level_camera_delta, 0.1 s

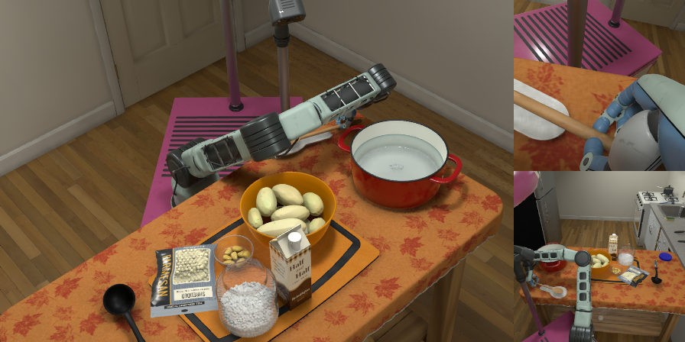R 165 1448 1802, -30 88 -36, -38 23 89, 1, tips 15 28 91, 15 46 92, 5 38 53, -9 36 47, -18 35 43. Camera 2369, -4 67 74, 100 7 0

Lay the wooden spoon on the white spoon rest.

R501508501500500500499t502520487i505481484m500500500r500500500l500500500
